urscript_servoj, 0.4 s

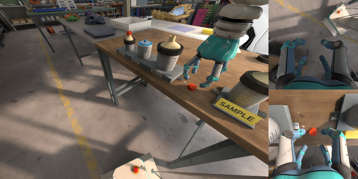R joints 31 74 -47 134 -111 85 90, 299 -322 58, 0 0 -100, -90 44 0, 58, tips 0 -36 123, 36 0 123, 0 36 123, -36 0 123. L joints 78 96 -74 126 -78 82 -44, 350 380 217, 0 0 -100, 0 -100 0, 58, tips 0 35 123, 35 0 123, 0 -36 123, -36 0 123. Torso joints 504. Base. Head -21 46. Camera 151 -29 249, 65 -25 -72, -36 -93 0
servoj([0.5414, 1.2965, -0.8284, 2.3429, -1.9351, 1.4921, 1.5641]) # right
rq_move(138) # right
set_thumb([0.000, -0.036, 0.123]) # right
set_index([0.036, 0.000, 0.123]) # right
set_middle([0.000, 0.036, 0.123]) # right
set_ring([-0.036, 0.000, 0.123]) # right
servoj([1.3670, 1.6743, -1.2947, 2.1905, -1.3569, 1.4296, -0.7647]) # left
rq_move(138) # left
set_thumb([0.000, 0.035, 0.123]) # left
set_index([0.035, 0.000, 0.123]) # left
set_middle([0.000, -0.036, 0.123]) # left
set_ring([-0.036, 0.000, 0.123]) # left
set_torso([0.504])
set_base([0.000, 0.000, 0.0000])
set_head([-0.3669, 0.8038])

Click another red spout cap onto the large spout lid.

servoj([0.4914, 1.2499, -0.8760, 2.2836, -2.0315, 1.4471, 1.5396]) # right
rq_move(184) # right
set_thumb([0.000, -0.025, 0.123]) # right
set_index([0.024, 0.000, 0.123]) # right
set_middle([0.000, 0.024, 0.123]) # right
set_ring([-0.024, 0.000, 0.123]) # right
set_thumb([0.000, 0.035, 0.124]) # left
set_middle([0.000, -0.035, 0.123]) # left
set_ring([-0.036, 0.000, 0.124]) # left
